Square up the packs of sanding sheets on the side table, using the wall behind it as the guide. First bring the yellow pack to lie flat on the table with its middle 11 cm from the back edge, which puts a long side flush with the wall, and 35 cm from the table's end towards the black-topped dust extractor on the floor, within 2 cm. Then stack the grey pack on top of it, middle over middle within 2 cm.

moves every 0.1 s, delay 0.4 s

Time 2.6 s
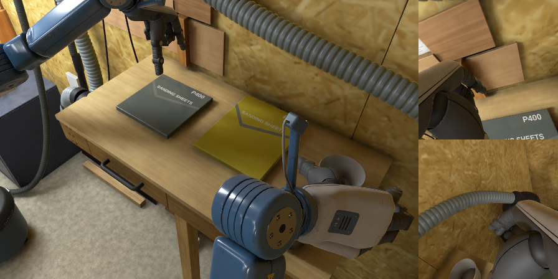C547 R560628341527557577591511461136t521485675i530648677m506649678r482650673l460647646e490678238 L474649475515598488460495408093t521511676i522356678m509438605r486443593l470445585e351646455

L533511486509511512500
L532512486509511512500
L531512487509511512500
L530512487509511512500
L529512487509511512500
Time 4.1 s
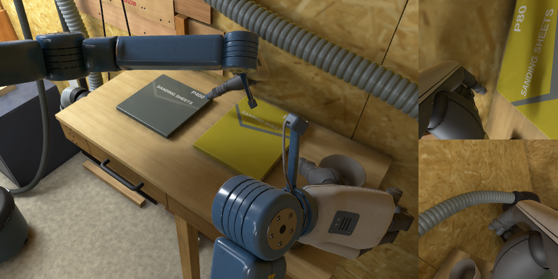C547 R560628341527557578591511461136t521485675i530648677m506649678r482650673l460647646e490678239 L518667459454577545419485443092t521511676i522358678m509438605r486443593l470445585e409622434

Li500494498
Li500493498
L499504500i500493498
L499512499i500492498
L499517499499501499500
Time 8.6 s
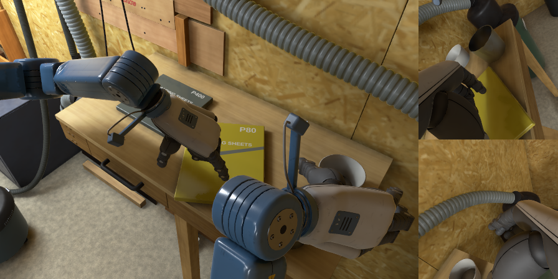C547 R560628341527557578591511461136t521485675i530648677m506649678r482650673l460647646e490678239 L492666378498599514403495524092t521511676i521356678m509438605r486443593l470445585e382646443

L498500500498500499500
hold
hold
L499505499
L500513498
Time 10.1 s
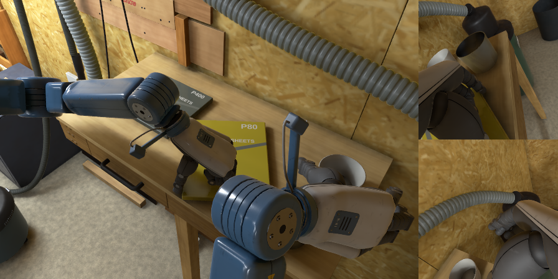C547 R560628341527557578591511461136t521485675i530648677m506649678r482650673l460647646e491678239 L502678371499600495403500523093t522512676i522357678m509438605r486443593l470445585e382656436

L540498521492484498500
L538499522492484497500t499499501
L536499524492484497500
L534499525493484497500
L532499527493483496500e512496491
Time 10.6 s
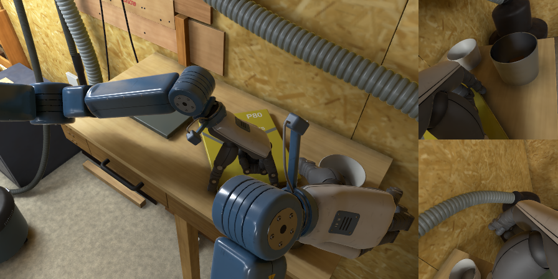C547 R560628341527557578591511461136t521485675i530648677m506649678r482650673l460647646e491678239 L522678377499598481400499500092t522511676i522356678m509438605r486443593l470445585e393655428

L529499526493483495500
L526499527493483495500
L522499525492482495500
L518500526493482495500
L515500526494483494500e501502497
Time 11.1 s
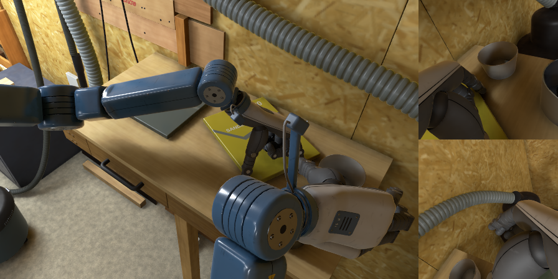C547 R560628341527557578591511461136t521485675i530648677m506649678r482650673l460647646e491678239 L541678388508594468404499473092t521511676i522356678m509438605r486443593l470445585e400654422

L512500525495485495500i499500500e499496505
L509499523495487495500t500498501e499495506
L506499520496490496500e500498502
L504499514497493497500
L502498506499496498500
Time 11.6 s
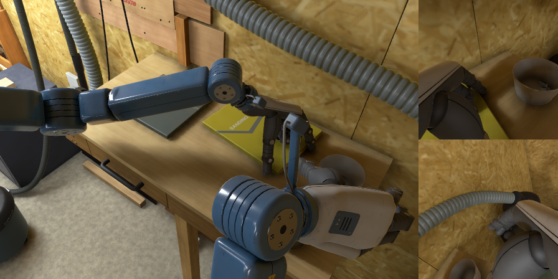C547 R560628341527557578591511461136t521485675i530648677m506649678r482650673l460647646e491678239 L554678402526587459417499445093t521511676i522356678m509438605r486443593l470445585e403655418

L501497500i499500499
L500497498t500494502i499501500
L499497498i499502500
Lt500494502i500501501
Li500499500
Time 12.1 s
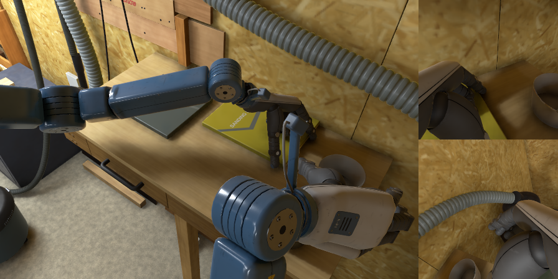C547 R560628341527557578591511461136t521485675i530648677m506649678r482650673l460647646e490678239 L558678409535584458424499435095t521514676i522357678m509438605r486443593l470445585e402654420

Lt500496501i500500501
L496493500t500499500i500506500
L493483500t500501500i500508500
L483476501505498499500i500509500
L469474502511495499500i500509500
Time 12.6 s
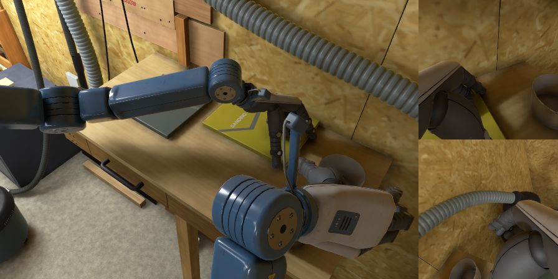C547 R560628341527557578591511461136t521485675i530648677m506649678r482650673l460647646e491678239 L558678408536584459425500434092t521511677i521358678m509438605r486443593l470445585e402654420

L457477504515492500500i500510500
L451479507515492500500i500511500e474507518
L448484509514493500500i500511500e471506520
L447487511513494501500t500488502i500507500m500500499r500499499l501499499
L446489512512495501500t501470503i502520499m500500496r500499497l501499496
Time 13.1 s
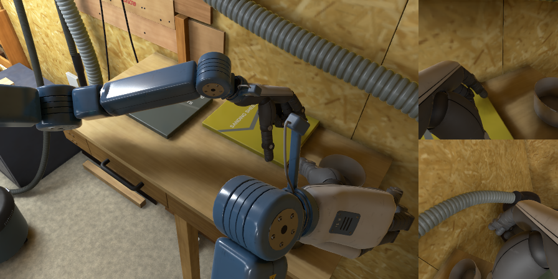C547 R560628341526557578591511461136t521485675i530648677m506649678r482650673l460647646e490678239 L550669410539587469428508431086t521512676i521371678m509438605r486443593l470445585e398655423

L446490512512495501500t500499500i500501500m500500501r500500501l501500500
L445492512511495501500t500506498m500500502l500500501e468503518
L446493512511495502500t500508497e468501518
L446495513511495502500t500496499e467501516
L446496512511495501500t500491500e466501514
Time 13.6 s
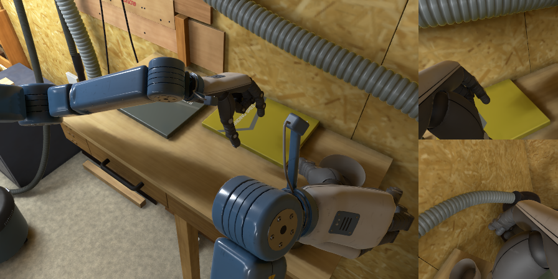C547 R560628341526557578591511461136t521485675i530648677m506649678r482650673l460647646e490678239 L524661417544590496438527426056t522492679i522392678m509438603r486443592l470444583e381660432

L446497512511495501500t499490500e464501514
L446499513511494501500t500489500e464501512
L446501513512494501500t500490500e463500511
L445503513512493501500t500488500i501513499m500500498r500500498l500500498e462500510
L446506513513493501500t501475498i502528496m500501495r500500496l500500496e461501507
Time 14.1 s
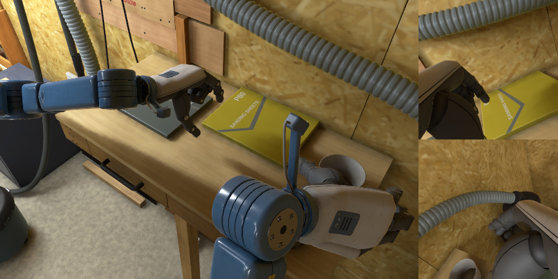C547 R560628341526557578591511461136t521485675i530648677m506649678r482650673l460647646e490678239 L497658424544588518446542427064t522496677i521384678m509438606r486443594l470444585e363662440

L447508512515492501500t500501500i500496500m500500501r499500500l500501500e461501506
L455511510514493501500t500504500i499488501m500500502l500500502
L467511507511494501500t499512500i499482501
L481509504507496501500
Ll501500500
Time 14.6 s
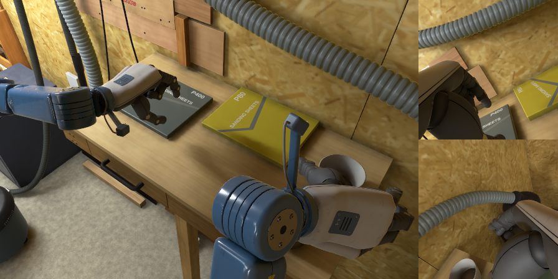C547 R560628341526557578591511461136t521485675i530648677m506649678r482650673l460647646e490678239 L470659432541581541454558432030t522472676i523403676m509439602r486443591l470444582e342663446

Lt500501500
L499500500500499501500
L498499500
hold
L498504499
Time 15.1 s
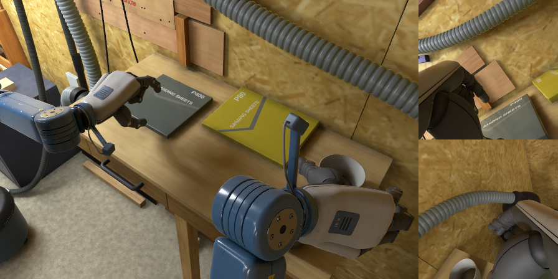C547 R560628341527557578591511461136t521485675i530648677m506649678r482650673l460647646e490678239 L458662435538574555459567438051t521484676i522383678m509438605r485443594l470444585e331664446

L498512498
L499517499501500500500e496504497
L500516502e497502499
L505511507
L511505511
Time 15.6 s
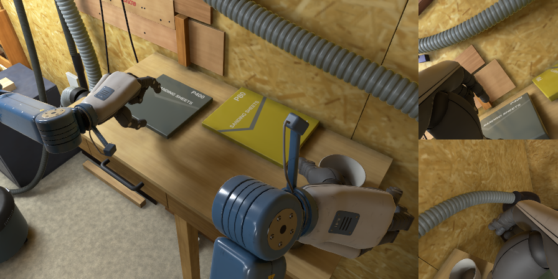C547 R560628341527557578591511461136t521485675i530648677m506649678r482650673l460647646e490678239 L458664435537575555459567438052t521484676i522383678m509438605r485443594l470444585e331665445

L520500517
L527499521e517494503
L532499524e520492504
L531500525e519492504
L525500523500500499500e515494503
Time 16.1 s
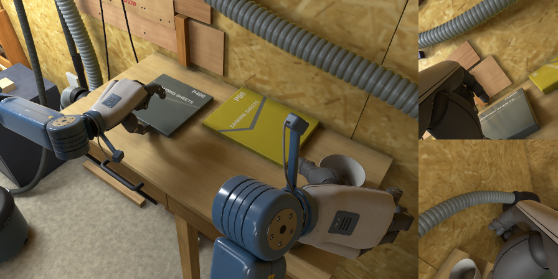C547 R560628341527557578591511461136t521485675i530648677m506649678r482650673l460647646e491678239 L462670438537574556459567438052t521484676i522383678m509438605r485443594l470444585e330666445

L517500517
L509500509
hold
Lt500500501
L498500500
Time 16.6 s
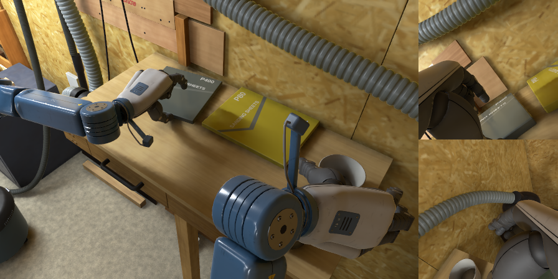C547 R560628341527557578591511461136t521485675i530648677m506649678r482650673l460647646e490678239 L477670450536575556459566438051t521483676i522383678m509438605r485443594l470444585e339663446

hold
L500500503t501502500
L503499506
L506498506
L508498502
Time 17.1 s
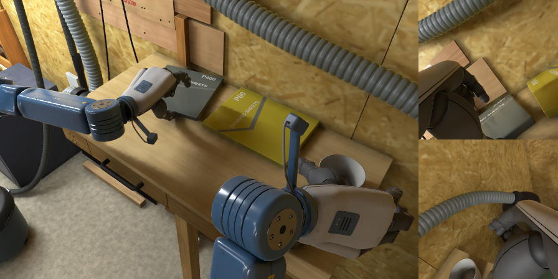C547 R560628341527557578591511461136t521485675i530648677m506649678r482650673l460647646e490678239 L478670451537574556459567438050t521482677i522383678m509438605r485443594l470444585e340662446

L507499500t501499500
L504499499
Lt503497500
hold
L500499501t504496500
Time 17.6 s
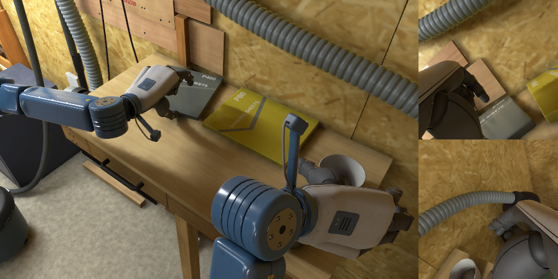C547 R560628341527557578591511461136t521485675i530648677m506649678r482650673l460647646e490678239 L480669452536575555459566438054t520486677i522383678m509438605r485443594l470444585e342662446

L500495501
L501489502t503495500
L502483501e507493504
L504480499t501494500e511492504
L509483496t501493500e516495501
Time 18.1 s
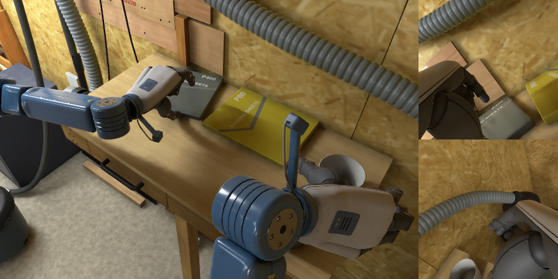C547 R560628341527557578591511461136t521485675i530648677m506649678r482650673l460647646e490678239 L482669452536575556459566438054t521486676i522383678m509438605r485443594l470444585e343662446

L514490492e521500496
L517496490t501492500e522502494
L516499491t500492500e519502493
L509503493t500492500
L501507493t500491500
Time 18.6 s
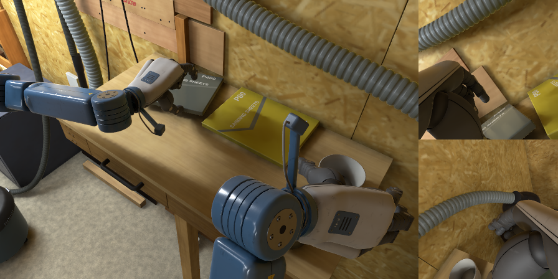C547 R560628341527557578591511461136t521485675i530648677m506649678r482650673l460647646e490678239 L484663451536575556459566438054t522487677i522383678m509438605r485443594l470444585e347660447

L493509489
L489506484t499494500
L491502485t499500500
L495500492t499505500
Lt500506500
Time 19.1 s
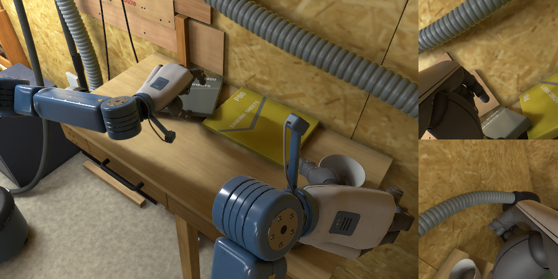C547 R560628341527557578591511461136t521485675i530648677m506649678r482650673l460647646e490678239 L489665446536575556459567438048t523481677i522383678m509438605r485443594l470444585e354662444

hold
Lt500502500
hold
L498498499
L497497499
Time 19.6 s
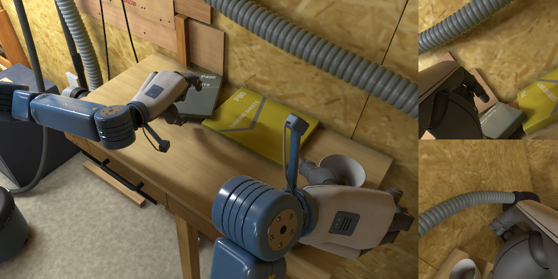C547 R560628341527557578591511461136t521485675i530648677m506649678r482650673l460647646e490678239 L487666441537574556459567438049t522482677i522383678m509438605r485443594l470444585e353664442

hold
hold
L498499500
hold
L498498500
L496491503499500500500e501494505
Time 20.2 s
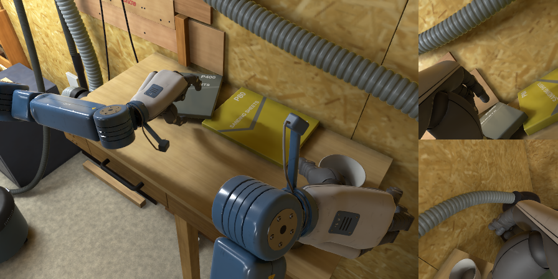C547 R560628341527557578591511461136t521485675i530648677m506649678r482650673l460647646e490678239 L487666441537574556459567438051t522483677i522383678m509438605r485443594l470444585e353664442

L492483506498500499500e498491508
L486480513492499498500
L481484518486498497500
L475487524482497495500
L471491527481497495500e468496509
L468496531482497495500e462494510
L466499534482497495500e458494509
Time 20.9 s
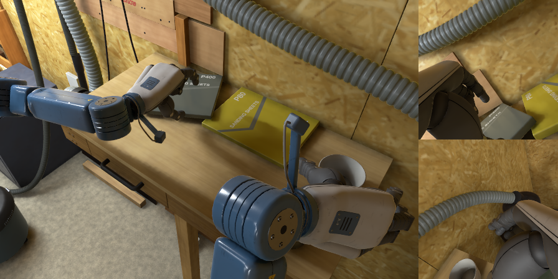C547 R560628341527557578591511461136t521485675i530648677m506649678r482650673l460647646e490678239 L484661444537576553460565435051t522483677i522383678m509438605r485443594l470444585e351662445

L464504534482497495500e454495506
L464505535482497495500e453493504
L465509534482497496500e454492502
L466513533482497496500e455492501
L468515530482497495500e458493499
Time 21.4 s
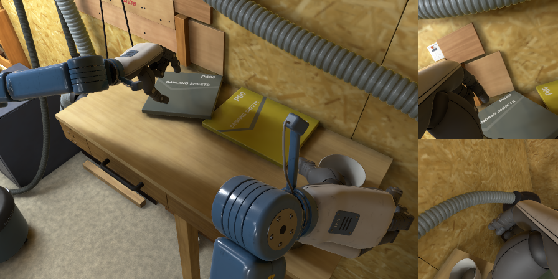C547 R560628341527557578591511461136t521485675i530648677m506649678r482650673l460647646e490678239 L472658455542586530468545417051t522483677i522383678m509438605r485443594l470444585e333660449

L471516527483497495500e463494497
L478514521486497496500e474495497
L486511513489498498500
L493506506494498499500
hold
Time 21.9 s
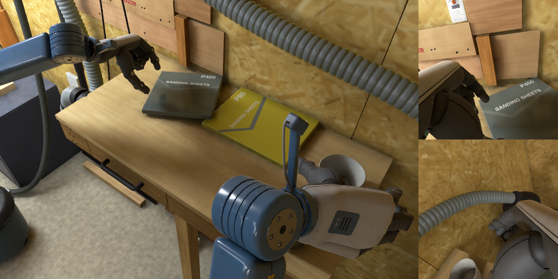C547 R560628341526557578591511461136t521485675i530648677m506649678r482650673l460647646e490678239 L454665472549587501475515404051t522483677i522383678m509438605r485443594l470444585e308656450

hold
L500498499501500500500
L499499500
hold
L499500500
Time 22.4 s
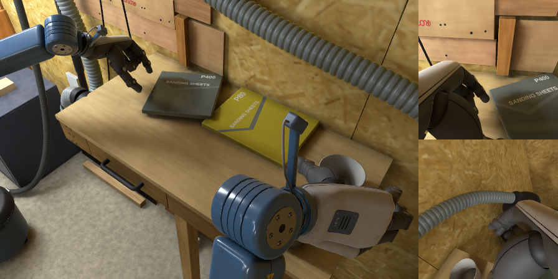C547 R560628341527557578591511461136t521485675i530648677m506649678r482650673l460647646e490678239 L447670478553584488479499402051t522483677i522383678m509438605r485443594l470444585e299655449

L501508499
L502517498
L504520497
L506516497
L512509496500501500500
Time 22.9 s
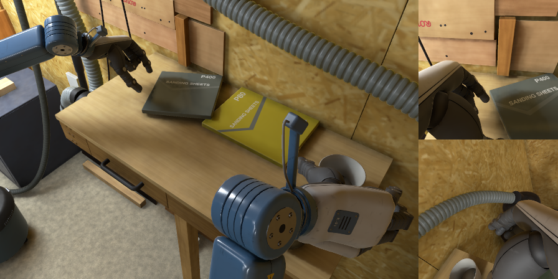C547 R560628341527557578591511461136t521485675i530648677m506649678r482650673l460647646e490678239 L447670478553584489479500402051t522483677i522383678m509438605r485443594l470444585e299655449

L518503495500503500500
L524499493500505500500
L528499492500507500500
L530499492500508500500e527501504
L530499492501508499500e527500504
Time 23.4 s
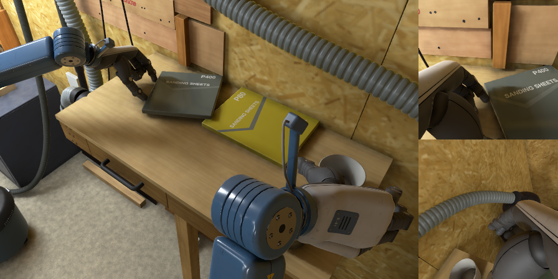C547 R560628341527557578591511461136t521485675i530648677m506649678r482650673l460647646e490678239 L451678477553584488478500402051t522483677i522383678m509438605r485443594l470444585e302659446

L530498492500507499500e527500503
L529498493500507499500
L530498493500507499500
L530499493500507499500
L530498494500507499500
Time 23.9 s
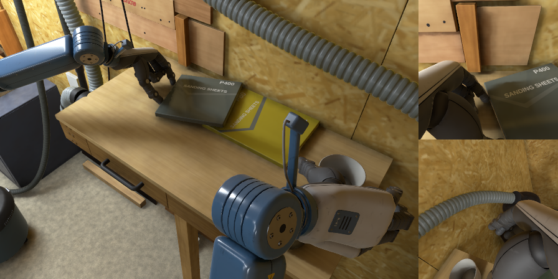C547 R560628341527557578591511461136t521485675i530648677m506649678r482650673l460647646e490678239 L467678473551584481465500406051t522483677i521383678m509438605r485443594l470444585e314660448

L529496494500507499500
L529492495501507499500
L529489494501507500500t500501500
L528488495500506500500
L529489495500506499500
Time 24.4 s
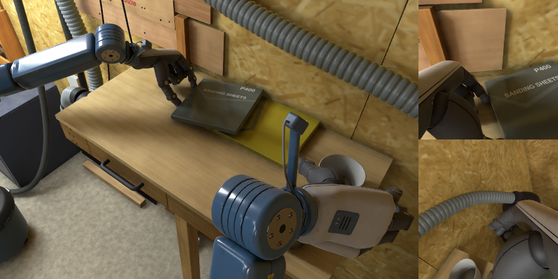C547 R560628341527557578591511461136t521485675i530648677m506649678r482650673l460647646e490678239 L483678470548584474453499412051t522483677i522383678m509438605r485443594l470444585e328660449

L529493495500506499500
L529496494500506499500e530492500
L528498491500504499500
L527499487501502499500
L525499484501501499500
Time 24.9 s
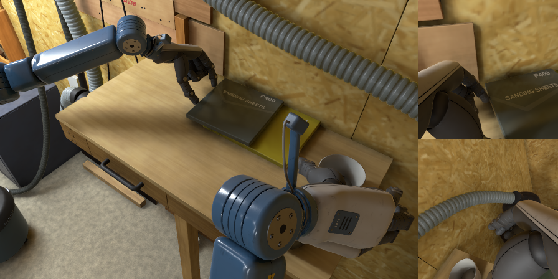C547 R560628341527557578591511461136t521485675i530648677m506649678r482650673l460647646e490678238 L496674467544584469443499418052t521484677i522383678m509438605r485443594l470444585e343657450

L523499483t500499500
L517498487
L511498491
L504499496
hold
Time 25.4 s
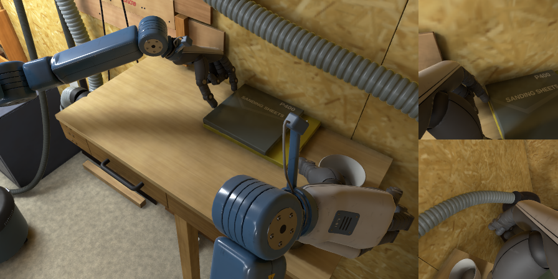C547 R560628341527557578591511461136t521485675i530648677m506649678r482650673l460647646e490678239 L513673460542584466437500422052t521484677i522383678m509438605r485443594l470444585e357655449

L498499500
hold
L498498500t500501500i500499500
L494492503t500505500i500495500
L488482506t500508500i500492500
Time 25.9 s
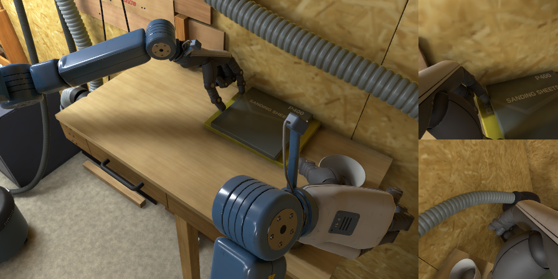C547 R560628341527557578591511461136t521485675i530648677m506649678r482650673l460647646e490678239 L517673457542584466437500422051t521484677i522383678m509438605r485443594l470444585e363655446

L482467505t500511500i500490500
L477456500t501511500i500490500e491483514
L471454492t501511500i500489500
L464459485t500511500i500489500
L458471478t500511500i500490500
L455480476t500508500
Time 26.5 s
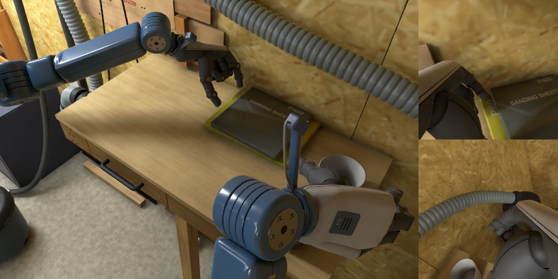C547 R560628341527557578591511461136t521485675i530648677m506649678r482650673l460647646e490678239 L514667459543584467438500422063t521491677i521375678m509438605r485443594l470444585e360653449

L460489479i500496500
L469495484
L482499490
hold
hold
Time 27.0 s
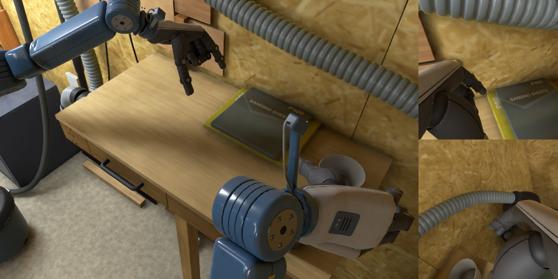C547 R560628341526557578591511461136t521485675i530648677m506649678r482650673l460647646e490678238 L496649451544584467438501421090t521509677i521358678m509438605r485443594l470444585e348650454

hold
hold
hold
hold
L498499500
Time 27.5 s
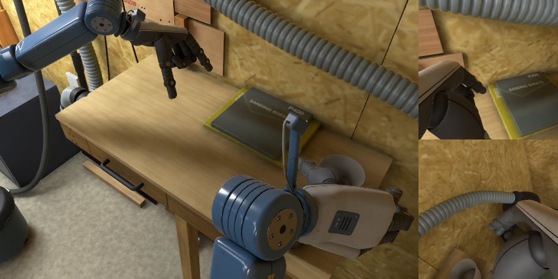C547 R560628341527557578591511461136t521485675i530648677m506649678r482650673l460647646e490678238 L488648447543584467438501422092t521511677i521356678m509438605r485443594l470444585e341651454

hold
hold
hold
hold
hold
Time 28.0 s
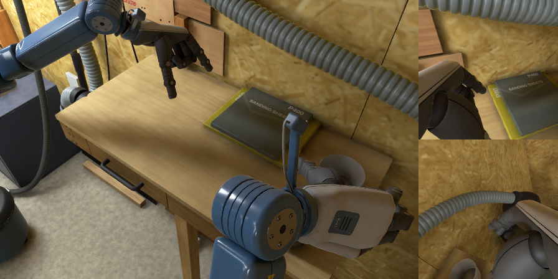C547 R560628341527557578591511461136t521485675i530648677m506649678r482650673l460647646e490678238 L488648447543584466438500422092t521511677i521356678m509438605r485443594l470444585e341651454

hold
hold
hold
hold
hold
